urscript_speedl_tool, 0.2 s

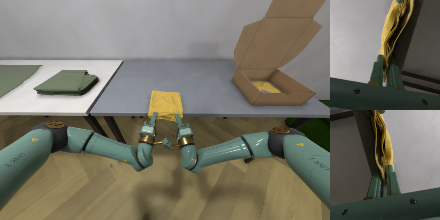R 61 422 368, -22 -13 97, 1 -99 -13, 8. L -49 413 373, 20 -13 97, 0 99 13, 8. Base. Head 0 45. Camera 424, 0 71 71, 100 0 0

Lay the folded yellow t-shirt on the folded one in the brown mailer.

speedl(in_tool([0.000, -0.015, 0.000, 0.02, 0.00, 0.00]), a=5) # right
rq_move(243) # right
speedl(in_tool([0.000, 0.019, -0.001, -0.02, 0.00, 0.00]), a=5) # left
rq_move(245) # left
set_base([0.000, 0.000, 0.00])
set_head([0.00, 0.00])
